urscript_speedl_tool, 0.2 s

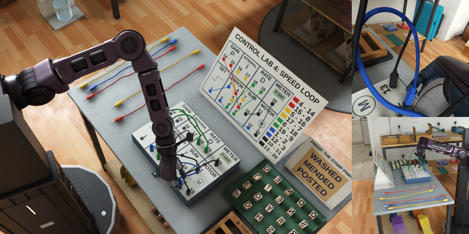R 26 1096 442, 46 87 -17, -34 0 -94, 13, tips 12 22 104, 12 58 105, 5 36 62, -8 34 54, -18 33 49. Base. Camera 1170, 1 85 53, 100 -1 0

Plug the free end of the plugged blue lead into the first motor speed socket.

speedl(in_tool([-0.009, 0.004, -0.022, 0.00, 0.00, 0.00]), a=5)
rq_move(216)
set_thumb([0.000, 0.000, 0.000])
set_index([0.000, 0.000, 0.000])
set_middle([0.000, 0.000, 0.000])
set_ring([0.000, 0.000, 0.000])
set_little([0.001, 0.000, 0.006])
set_base([0.000, 0.000, 0.00])
